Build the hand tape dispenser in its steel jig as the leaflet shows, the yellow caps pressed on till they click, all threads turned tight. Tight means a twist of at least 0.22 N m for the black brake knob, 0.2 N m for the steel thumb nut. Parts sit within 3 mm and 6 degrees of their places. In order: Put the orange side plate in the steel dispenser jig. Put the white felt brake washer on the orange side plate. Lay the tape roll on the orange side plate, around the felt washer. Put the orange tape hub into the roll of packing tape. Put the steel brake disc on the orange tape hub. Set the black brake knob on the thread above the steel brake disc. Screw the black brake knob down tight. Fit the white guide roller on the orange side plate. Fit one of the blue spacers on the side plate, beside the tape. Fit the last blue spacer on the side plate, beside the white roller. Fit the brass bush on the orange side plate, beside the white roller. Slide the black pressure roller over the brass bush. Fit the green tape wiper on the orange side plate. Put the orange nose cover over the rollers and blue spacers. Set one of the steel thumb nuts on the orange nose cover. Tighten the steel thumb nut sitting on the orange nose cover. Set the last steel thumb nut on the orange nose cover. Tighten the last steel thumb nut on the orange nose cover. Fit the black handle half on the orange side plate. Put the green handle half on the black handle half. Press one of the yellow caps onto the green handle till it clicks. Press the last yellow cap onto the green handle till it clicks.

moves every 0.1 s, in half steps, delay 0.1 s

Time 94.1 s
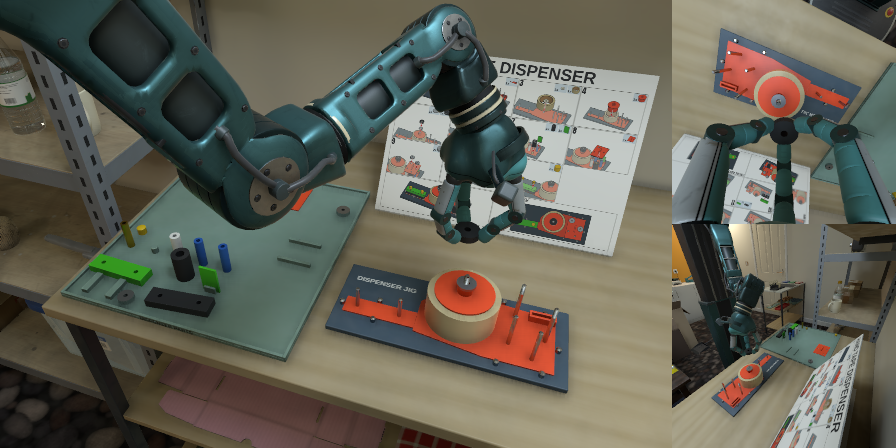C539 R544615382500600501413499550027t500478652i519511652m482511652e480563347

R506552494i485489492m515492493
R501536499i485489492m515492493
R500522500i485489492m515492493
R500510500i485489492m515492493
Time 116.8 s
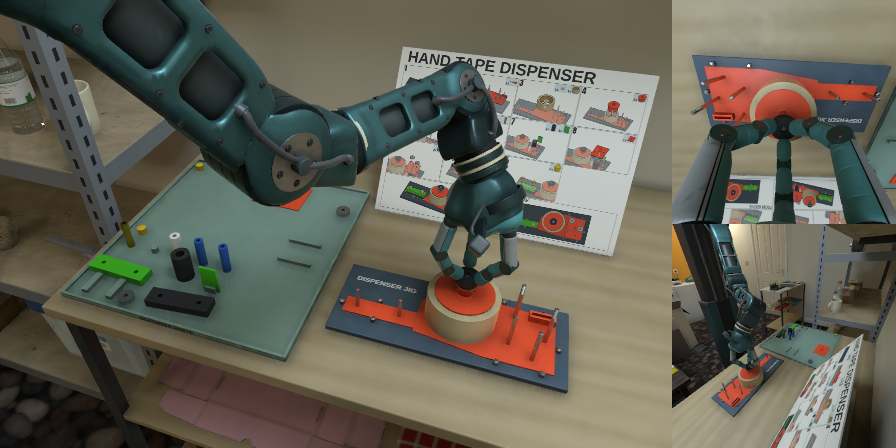C539 R545627382499600502440498580019t500481652i514508650m484509652e485559351

R500504500497598500500t500501501
R500496500497550500500i507504505
R500492500499490501500i508504505
R497494500500430500500i507504504
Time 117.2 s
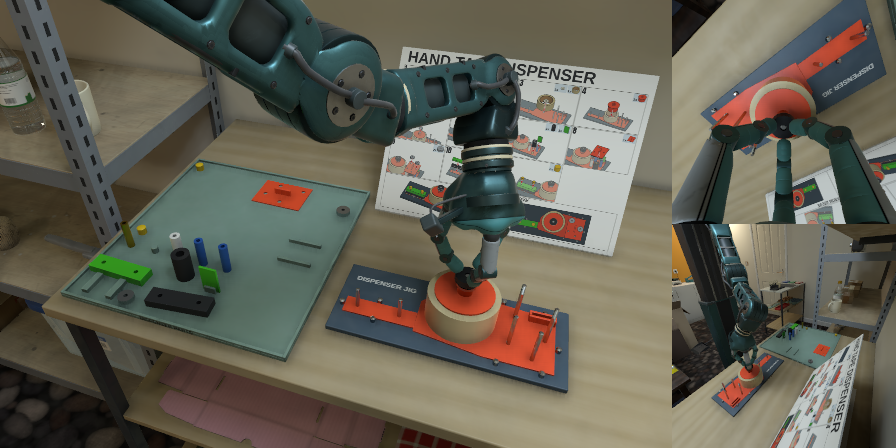C539 R545627382500600501489499599020t500481653i516509653m484509653e495548358

R496496496499392499500i501501500
R496496496499380499500i497498498
R499498499499380499500i496498497
R501502499501380499500
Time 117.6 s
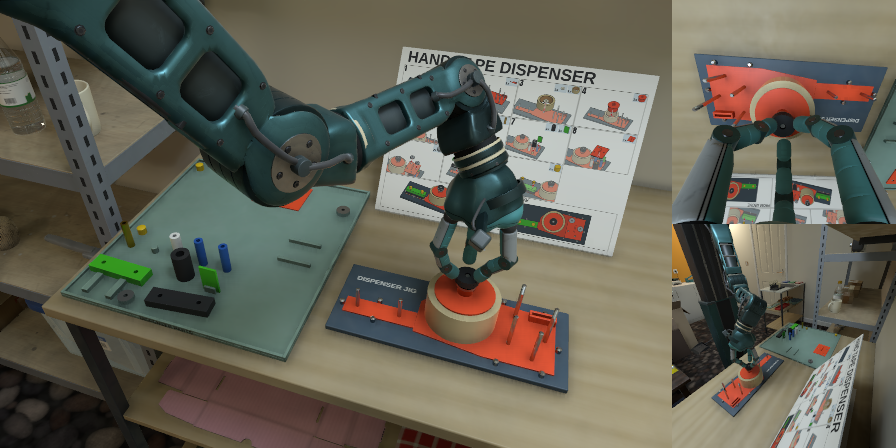C539 R544626382499600500423499563022t500481653i518511654m484509653e484559350

R501502499501382499500
R500500497501388499500
R500498497500406497500
R501500499501448499500
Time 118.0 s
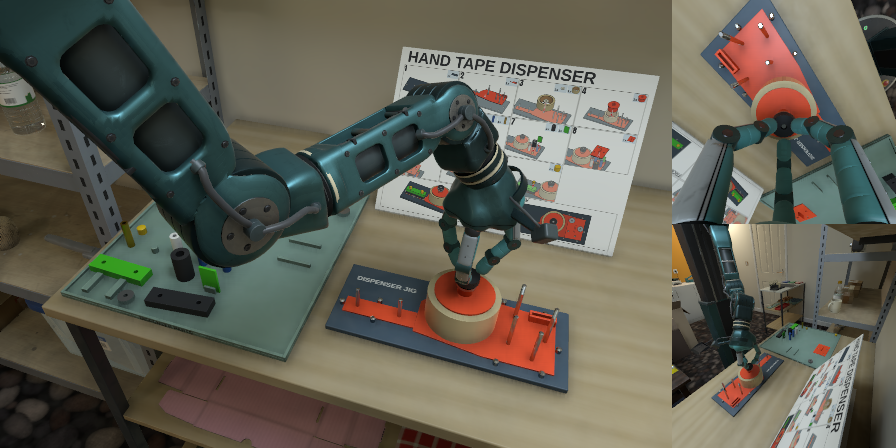C539 R545626382499600500401499485021t500481653i516509652m484509653e476566340

R501500501501484499500
hold
R499502501500500500500
R499504499
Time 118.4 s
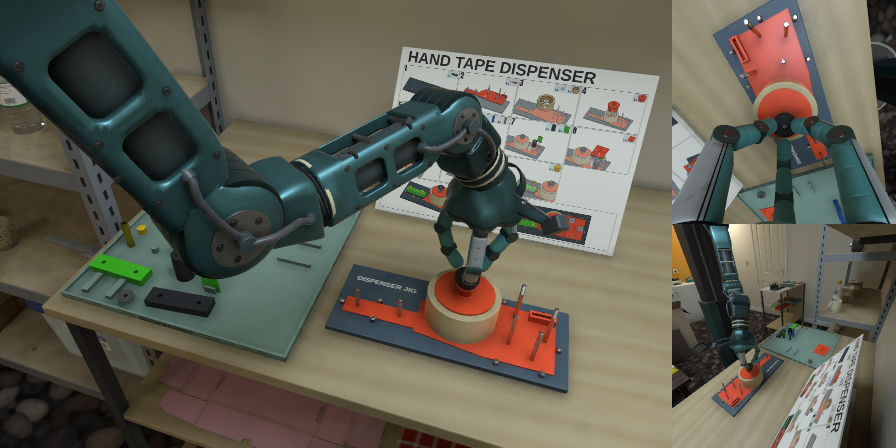C539 R545626382500600500404500471021t500481653i516509652m484509653e475567337

R499512499
R499518499501512501500
R497512500501550501500
R497512500499588501500t500500499
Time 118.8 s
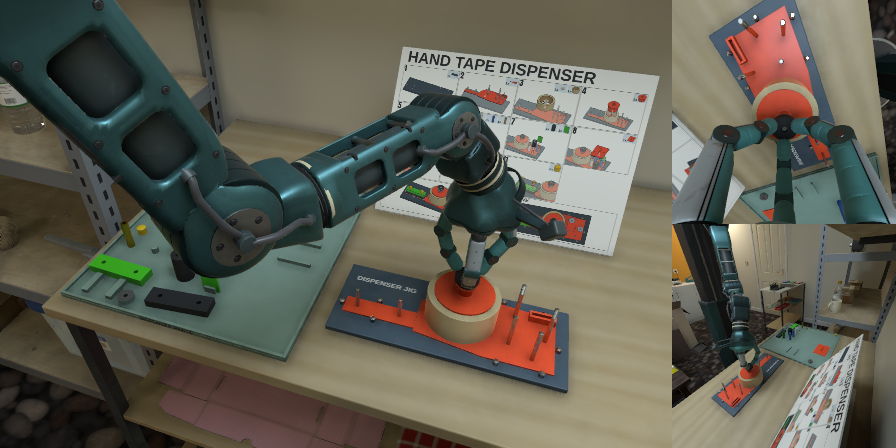C539 R545627382500600501402500478021t500482653i516509652m484509652e475567338

R499512501497610503500t500500499
R500510500499620501500
R500510500499622501500
R499510501499622501500i500500501
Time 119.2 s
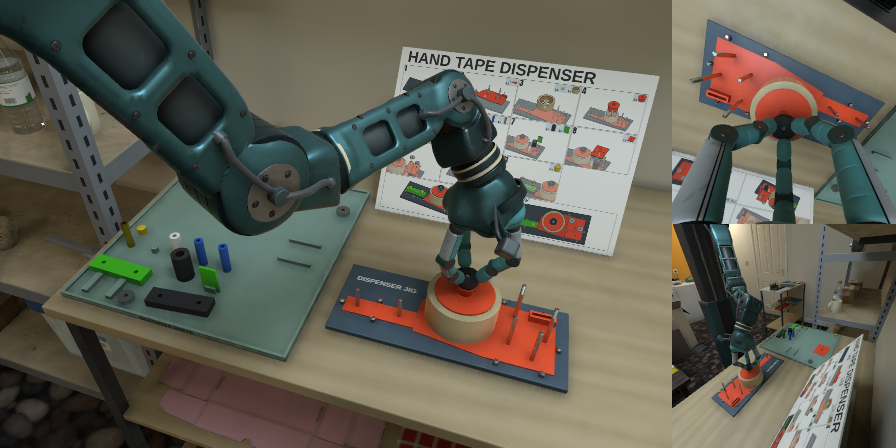C539 R545628382500600502416499554021t500481652i516509652m484509652e480563346

R499510501497624503500
R500508500497618503500
R499500499496578501500
R499492499496526501500
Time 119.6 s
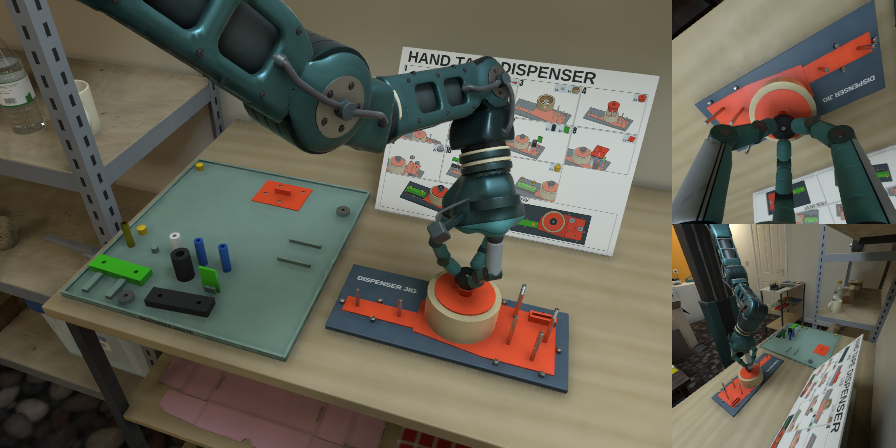C539 R545627382500600501484499599021t500481652i517510652m484509652e494550357

R497490500499462501500
R497494500501410501500
R494498497501386499500
R497498497500380497500
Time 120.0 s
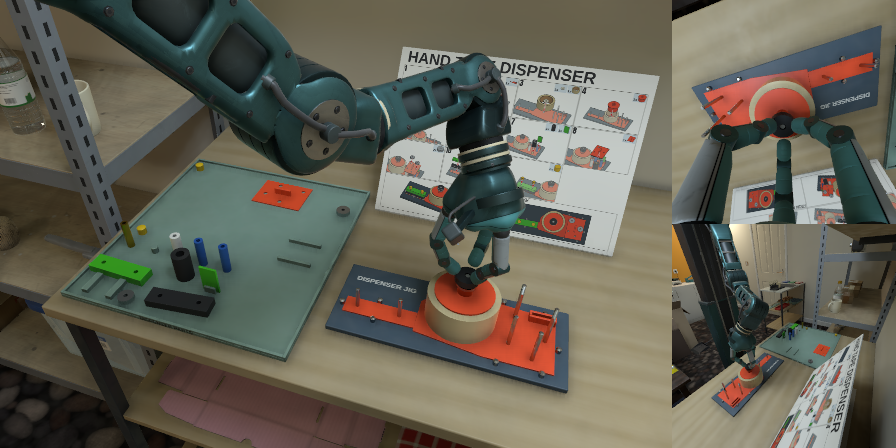C539 R545626382499600501450499586021t500481652i517510653m484509653e490554355

R500500497500378497500
R503500500500380500500
R501500499501386499500
R500500500501392499500
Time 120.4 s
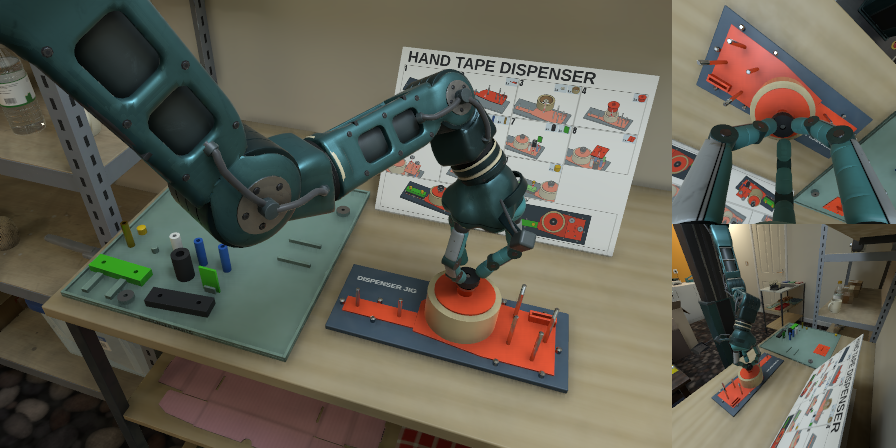C539 R544626382499600500401499516021t500481652i517510653m484509653e478564344

R500506500501420499500
R501514499501464499500
R499518499501518501500
R499512499501564501500
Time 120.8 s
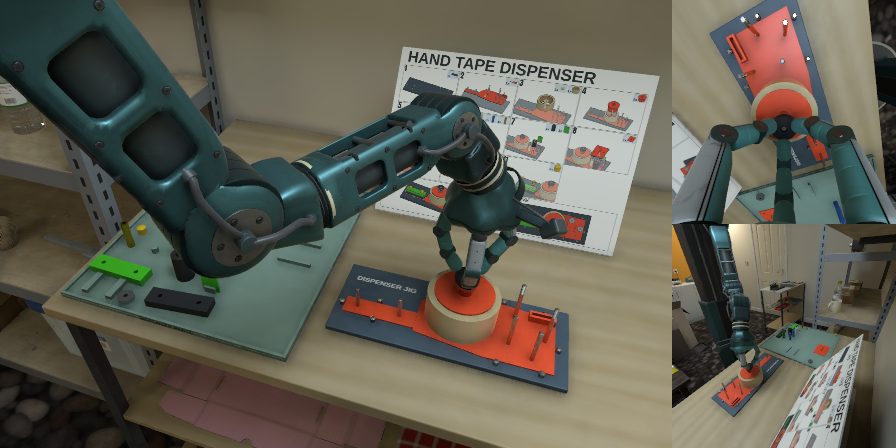C539 R545627382500600500404500472021t500481652i516509653m483510652e475567338

R499512501500594500500
R499512501499612501500
R500510500499622501500t500500501
R500510500499624501500
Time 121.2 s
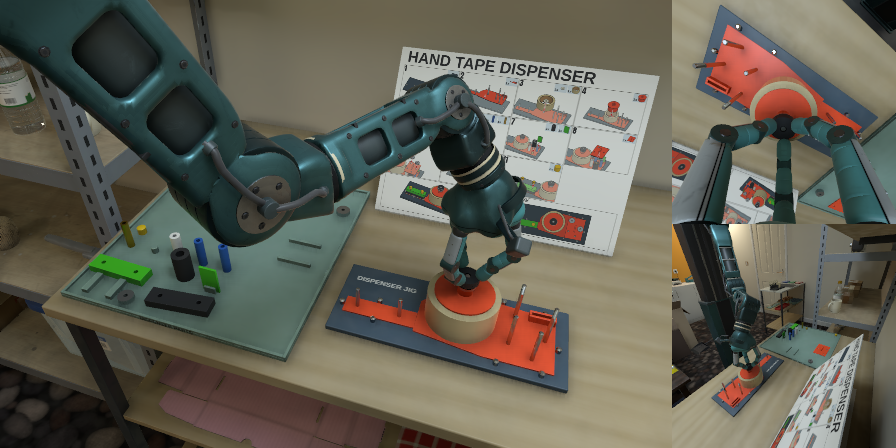C539 R544628382499600502408499540021t500481652i516509653m484509652e478564344

R500510500496624501500
R500510500496620501500
R499508499497608503500
R499498499497566503500
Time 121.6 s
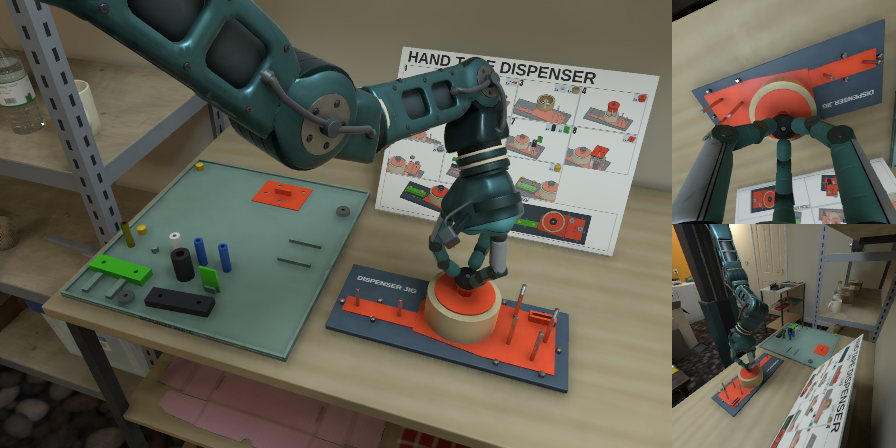C539 R545628382500600501480499598021t500481653i517510653m484509652e494549358

R499492499499514501500i499500500
R499492499500452500500
R496494499500404500500
R496496499499382499500
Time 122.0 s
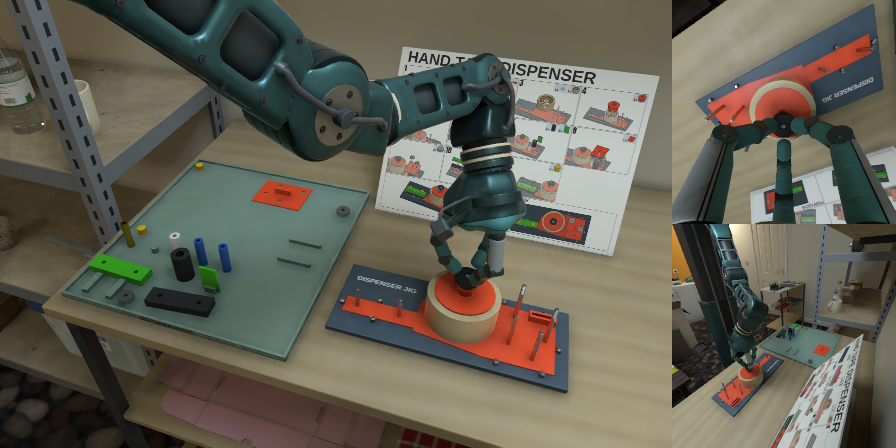C539 R545627382499600501465499594021t500481653i516509653m483510653e492551356

R497498497499380499500
R500500497500380500500
R501502499501382499500
R501502499501386499500
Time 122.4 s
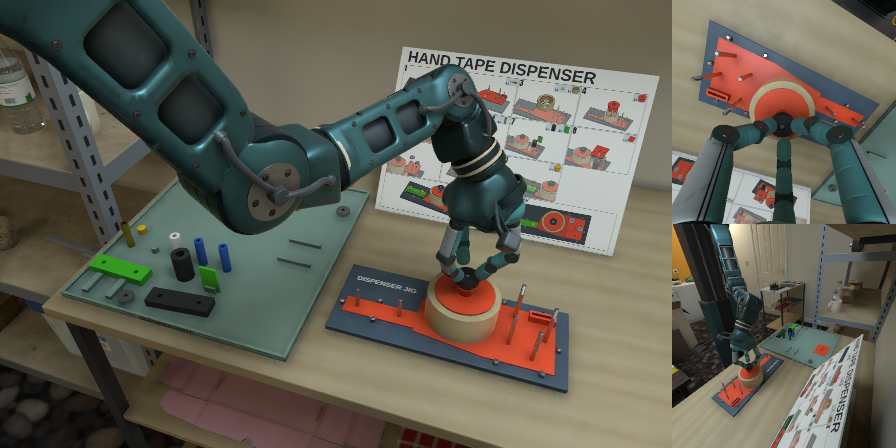C539 R544626382499600500406499533021t500481653i516509653m483510653e480563346

R501500499501394499500
R500506500501428499500
R500516500501474499500
R500518500501528501500
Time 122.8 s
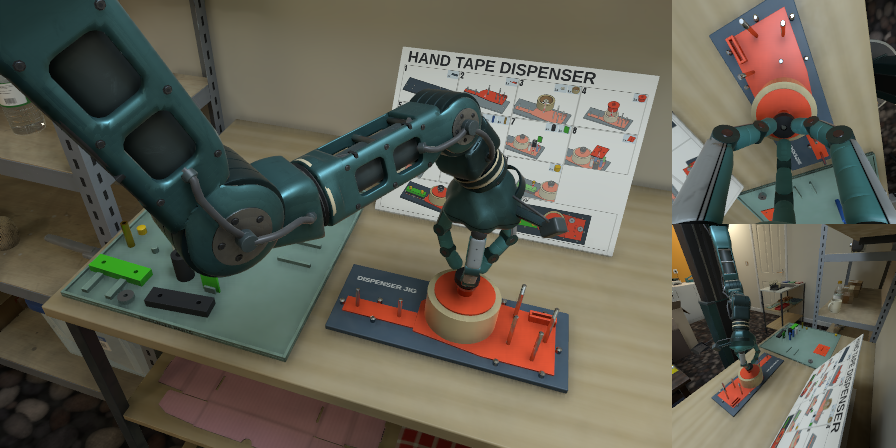C539 R544627382500600500404500471021t500481653i516509653m483510653e475567338

R500512500501572501500
R499512501500600500500t500500499
R499512501499614501500i501500500
R499512501499622501500
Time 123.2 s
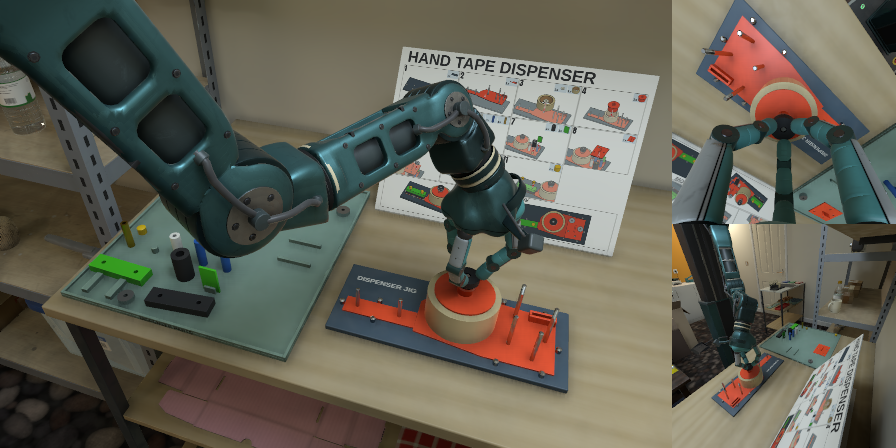C539 R544628382500600501403500523021t500481652i516509652m483510653e477565342

R500510500499624501500
R500510500499622501500i501500501
R500510500497620503500
R499506499496602501500i501500502
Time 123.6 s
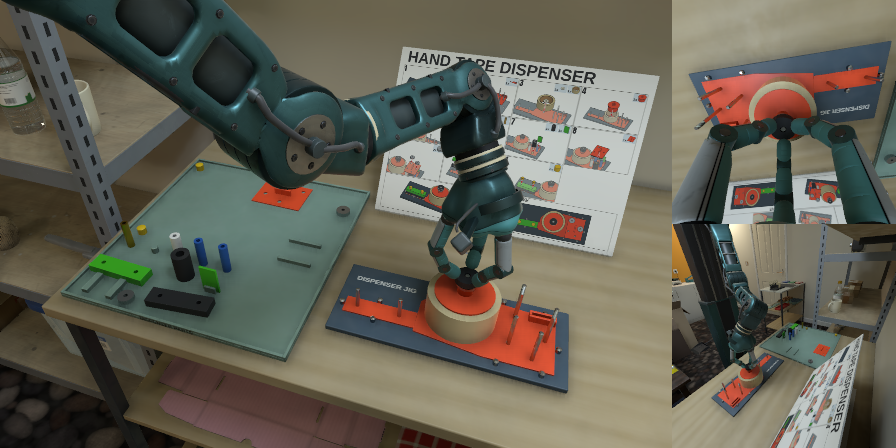C539 R545628382500600502456498590021t500481652i516509652m484509652e487556353

R499496499496558501500t500501501
R499490499499502501500
R499492499500440500500
R496494499500398500500i499500500
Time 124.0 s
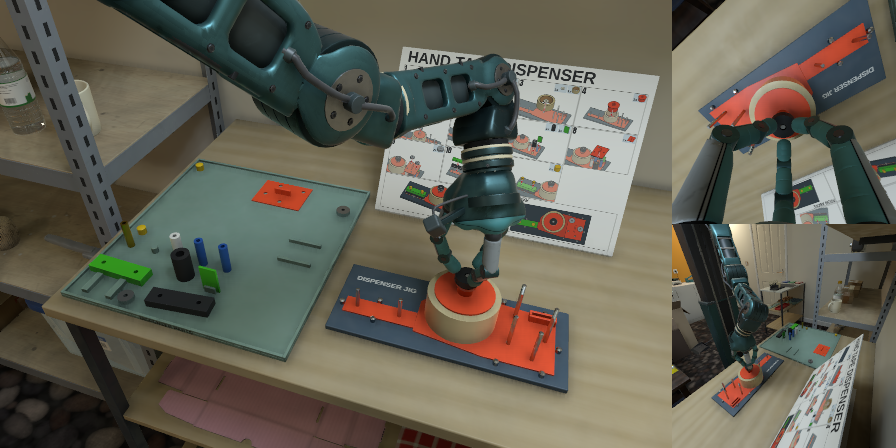C539 R545627382500600501480499598021t500481653i517510653m483510653e495549358

R494496497500382500500i499500499
R497498497499380499500
R500502497500378497500
R501502499501380499500
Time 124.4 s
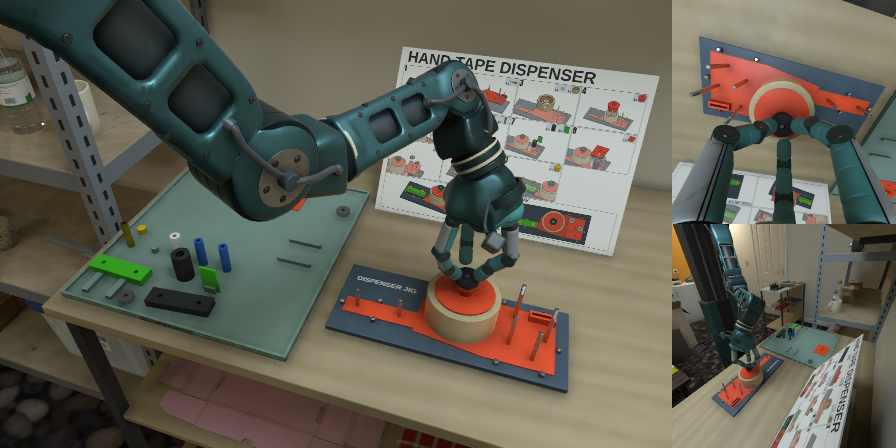C539 R544626382499600500413499549021t500482653i516509653m483510653e482561348

R501500499501388499500
R501500499501400499500
R501500499501438499500
R501500499501478499500
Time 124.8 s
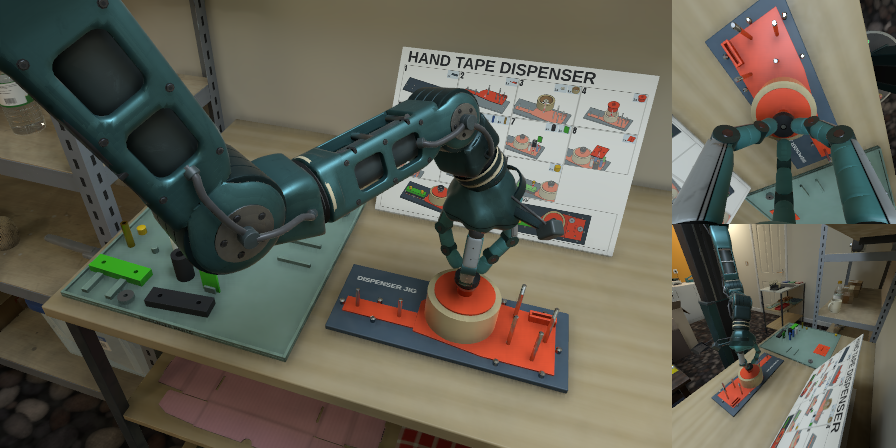C539 R545626382500600500403500474021t500482653i516509652m483510653e475567338

R500502500
hold
hold
hold
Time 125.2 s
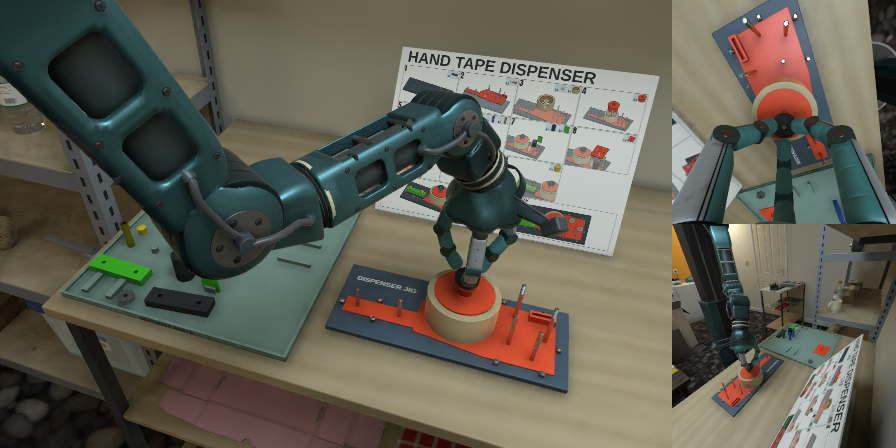C539 R545626382500600500404500471021t500482653i516509652m483510653e474567337

R499508499
R499518499500506500500
R497516500499540501500
R499510501499578501500t500499500
R499510501499604501500
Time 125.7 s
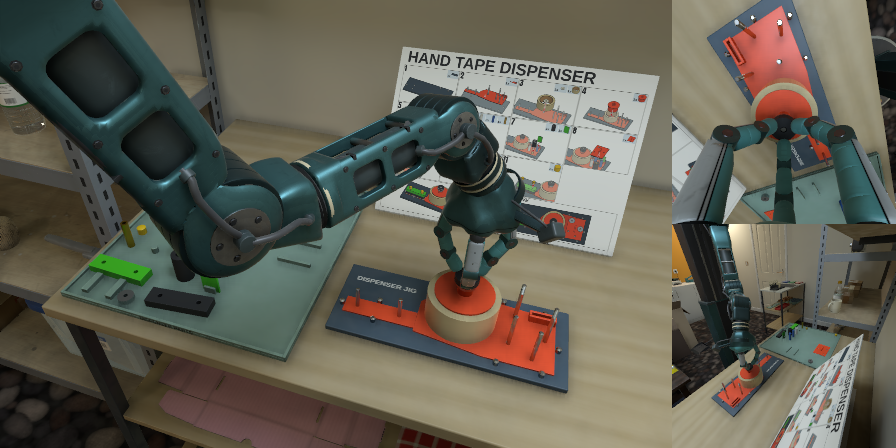C539 R544628382500600500402500482021t500482653i516509652m484509653e475567338

R500510500499616501500
R500510500499620501500
R500510500499622501500i500500501
R500510500499622501500
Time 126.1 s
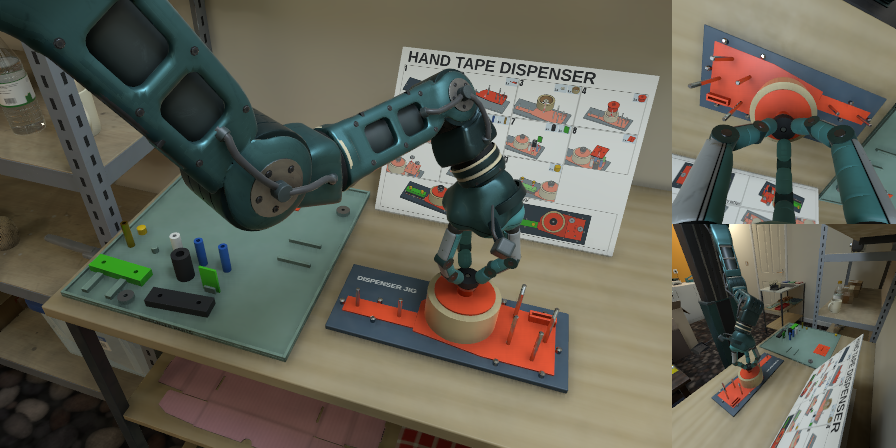C539 R545628382500600501418499558021t500481652i516509652m484509653e482561348

R500510500499618501500
R499504499496592501500
R499494499496546501500
R499490499499488501500
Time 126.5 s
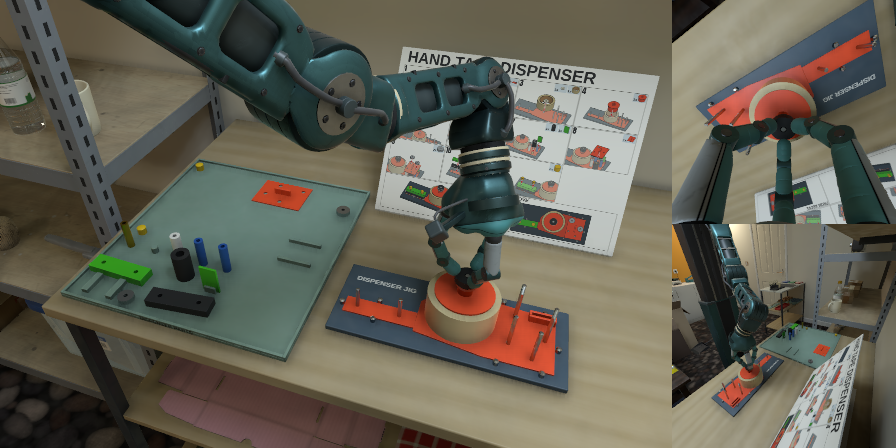C539 R545628382500600500489500599021t500481653i516509652m484510653e496547359

R500492500501428501500
R496496499501392501500
R496498499501382499500
R499500499501380499500
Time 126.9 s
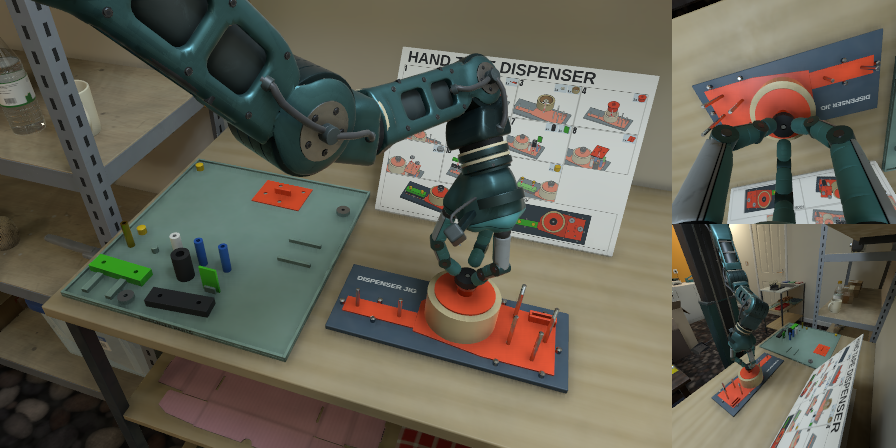C539 R545627382499600501448499585021t500481653i516509653m483510653e488556353

R501502499501378499500
R501500499501382499500
R500500500501388499500
R501502499503406497500
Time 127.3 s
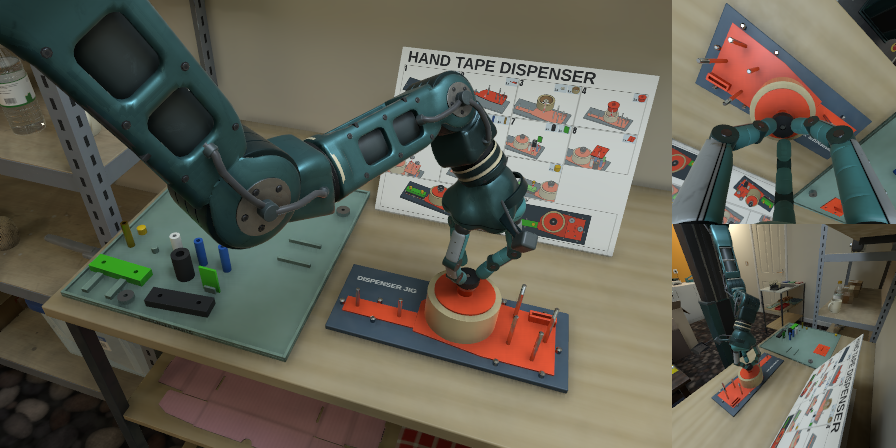C539 R544626382498600500401498514021t500481653i516509653m483510653e477565342

R501512499503446497500
R500518500501496499500
R499514501500548500500
R499512501500584503500
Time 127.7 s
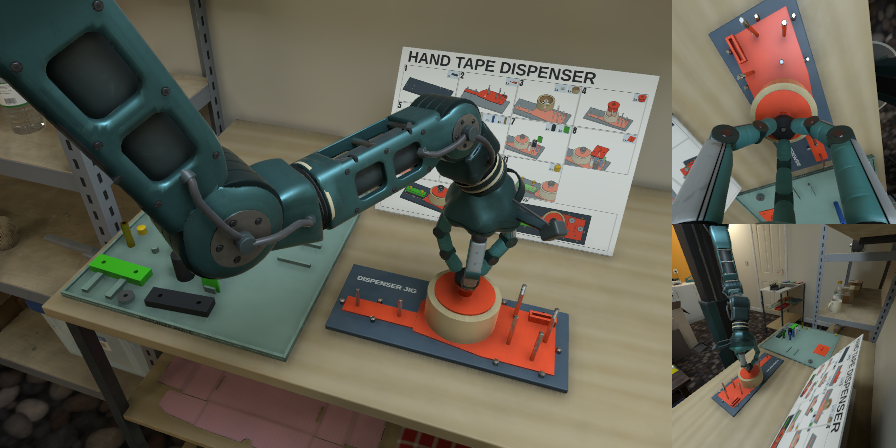C539 R545628381500600500404500473021t500481653i516509652m483510653e475567338

R499512501500606503500
R499512501499618501500t500501500
R500510503497624500500
R500510503497624500500
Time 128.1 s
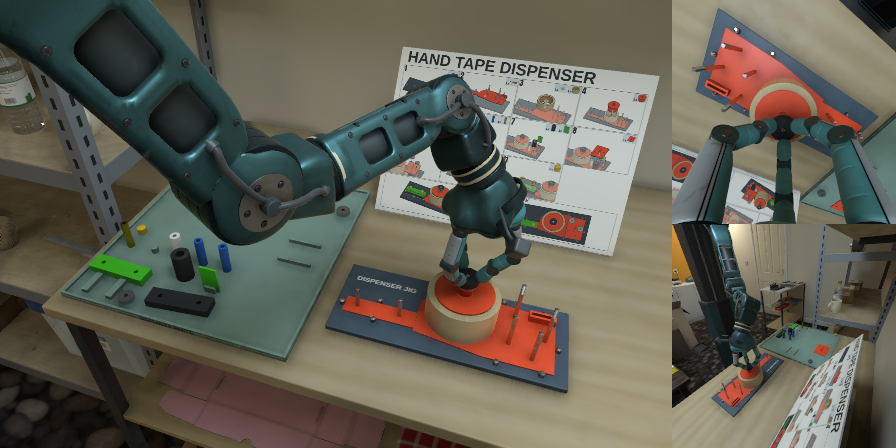C539 R544628381499600501415499552021t500481653i516509652m483510653e483561349

R500510503497622500500
R500510503499618501500t500500499m501499499
R500502500497584500500i501501501
R500492500497538500500
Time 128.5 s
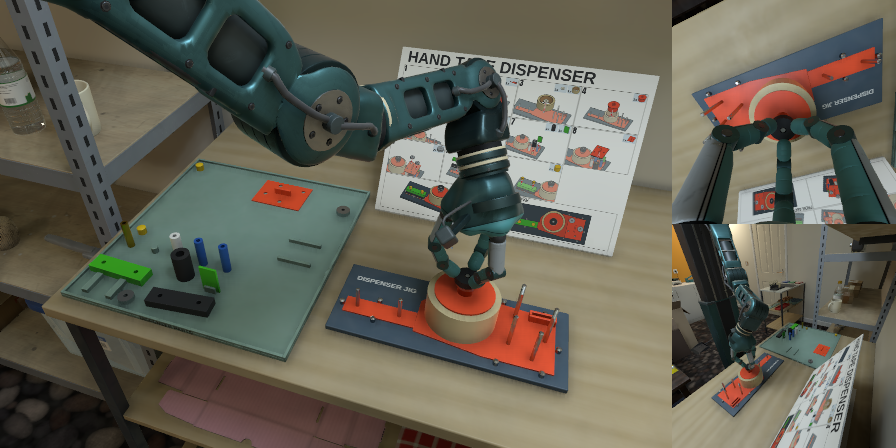C539 R544628382500600501474499597021t500481653i516509652m483510652e493550357

R500490500499476501500t500501500
R499494499500420500500m500500501
R496496496500388500500
R497496497501380499500i499500500
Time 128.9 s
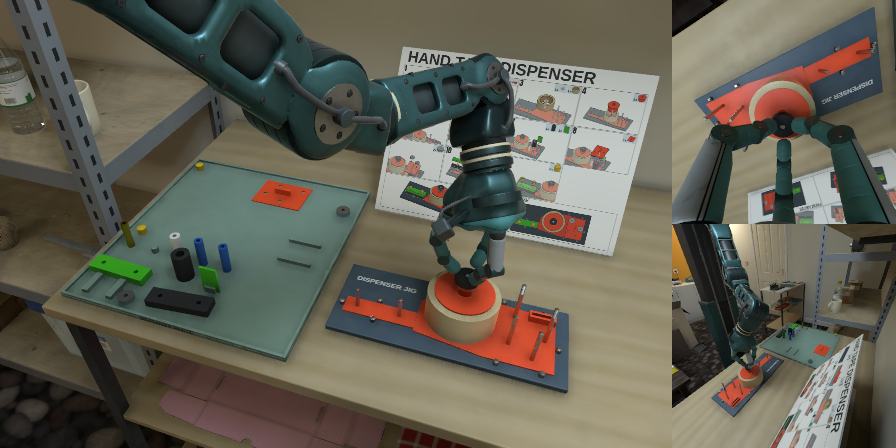C539 R545627382499600501463499593021t500482652i517510653m484509652e490553355

R499500499501380499500t500499500
R501502499501380499500
R501502499501384499500
R501500499501390499500
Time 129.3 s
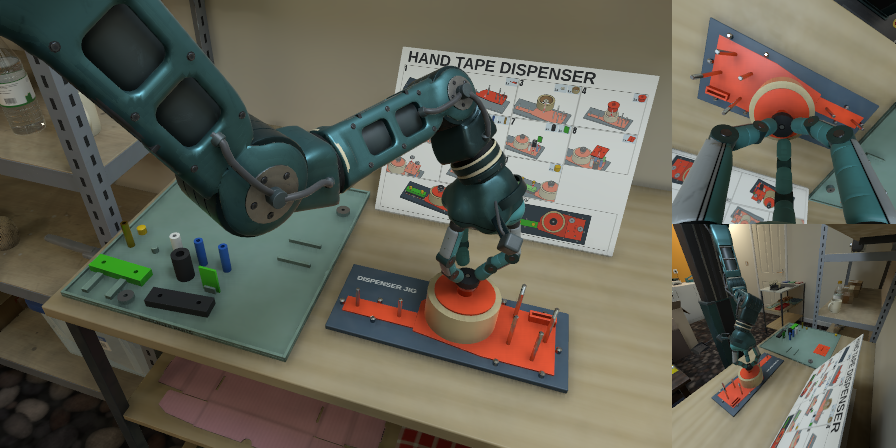C539 R544626382499600500402499520021t500481652i516509653m484509653e477566341

R500504500500412497500
R500512500500454497500
R500518500501506499500
R500512500501556501500
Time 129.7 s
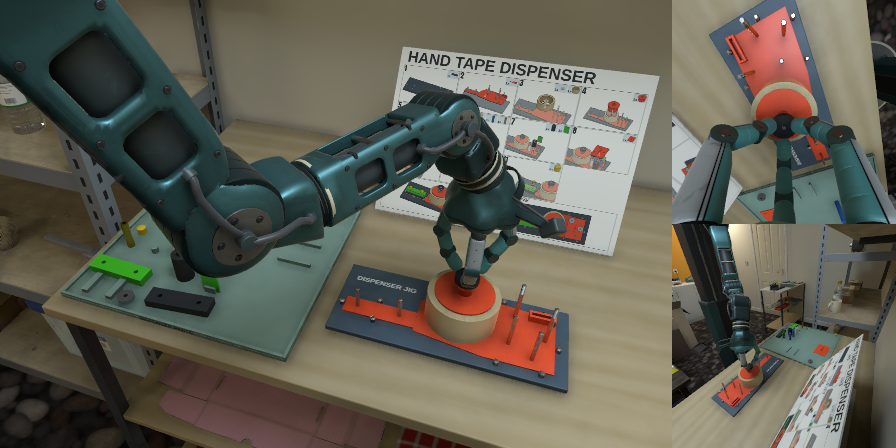C539 R544627382500600499404500471021t500481652i516509653m484509653e475567338

R499512501501590501500
R499512501500610503500
R499512501499620501500
R499510501497624500500i501501501m500500499
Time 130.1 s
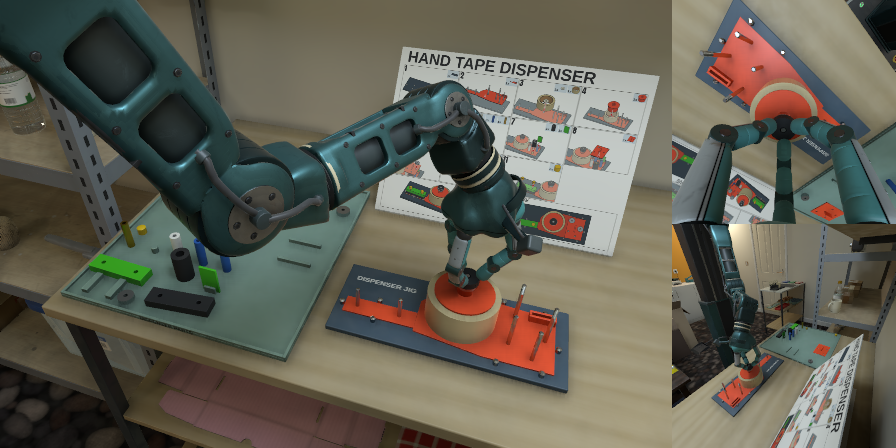C539 R544628382499600501403499526021t500481652i516509652m484509653e478565343

R499510501497624500500
R501510501499620501500t500501501
R500508500499614501500
R500500500497576500500i502501502
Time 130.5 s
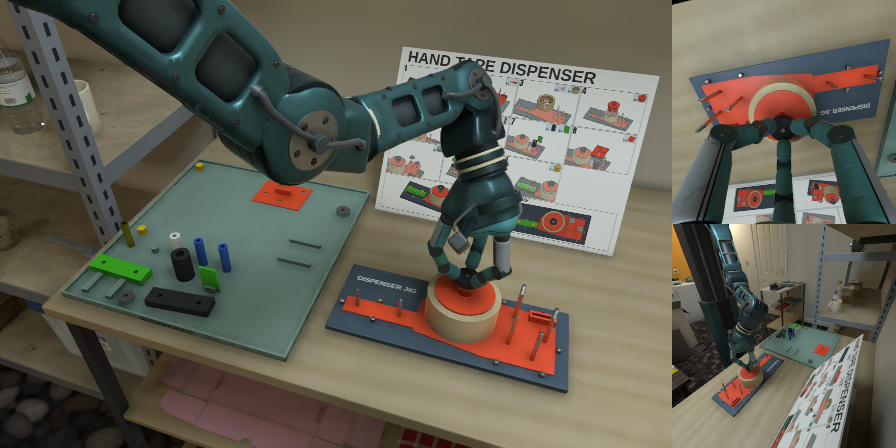C539 R545628382500600502468498595021t500481652i516509651m483510652e494550357

R500492500497526500500
R500490500499462501500
R497494500500412500500
R496498499500386500500i499499499
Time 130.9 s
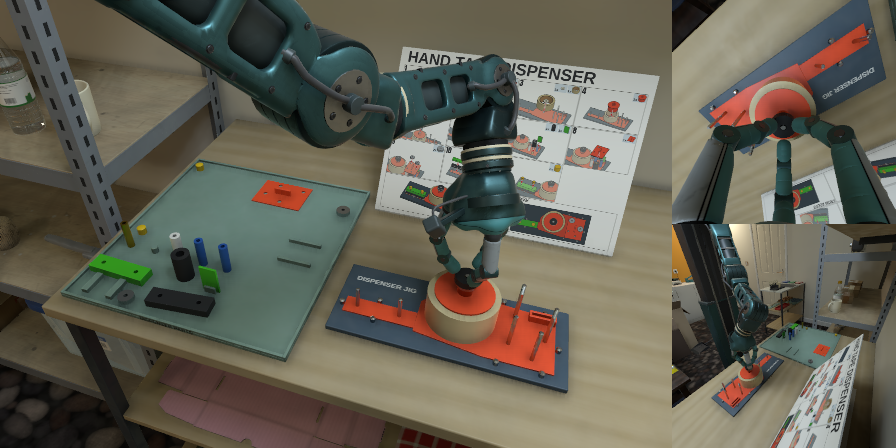C539 R545627382499600501469499595022t500482653i517510653m483510652e490554355

R496498496500380500500
R500500497501378499500t500499499
R501502499501380499500m500500501
R501500499500386497500
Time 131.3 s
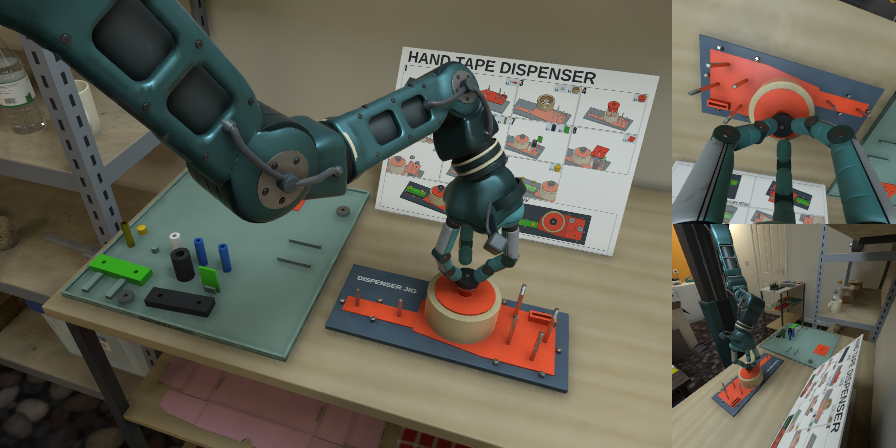C539 R544627382499600501412498547021t500482653i516509652m483510652e480563346

R500500500501392499500
R500500500501422499500
R501500499501464499500
hold
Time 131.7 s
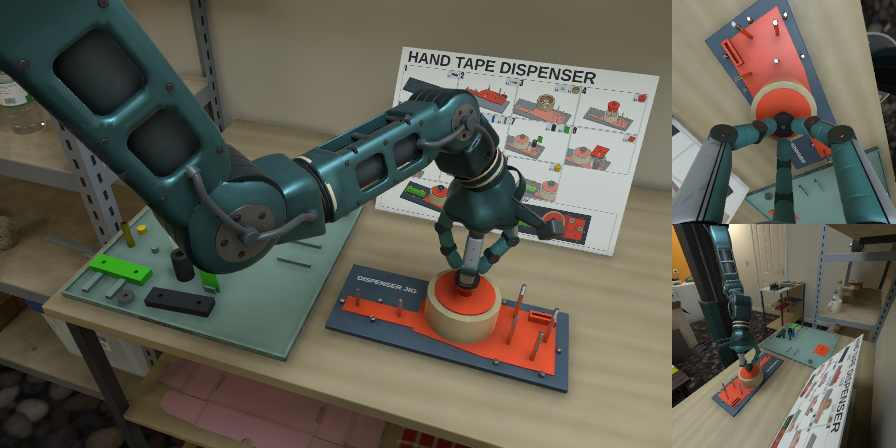C539 R545626382500600500404500472021t500481652i516509652m483510653e475567338

hold
hold
R500500500500500500500
R499502499
